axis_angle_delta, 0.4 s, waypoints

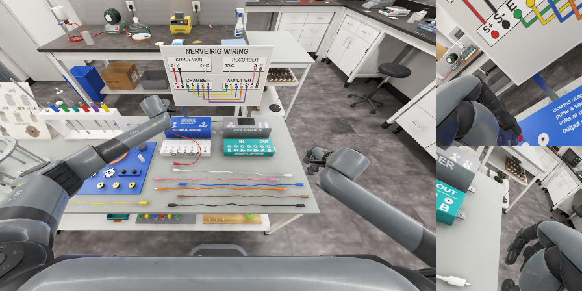R 445 -377 113, 0 0 -100, 93 -37 0, 9, tips 17 28 107, 26 64 109, 6 44 75, -13 40 67. L 731 259 138, 20 8 -98, -97 -16 -21, 0, tips 14 -38 123, 23 -43 122, 6 -58 126, -14 -43 56. Base. Head 0 52. Camera 125 0 663, 62 0 -79, 0 -100 0

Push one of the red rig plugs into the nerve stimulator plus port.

right thumb: 0.0 0.0 0.0; index: 0.0 0.0 0.0; middle: 0.0 0.0 0.0; ring: 0.0 0.0 0.0
left position: -0.4 0.5 -0.4; thumb: 0.7 -2.7 -1.2; index: -0.1 1.0 -0.5; middle: 0.0 1.8 -1.0; ring: 0.0 0.0 0.0
base: 0.0 0.0 0.0
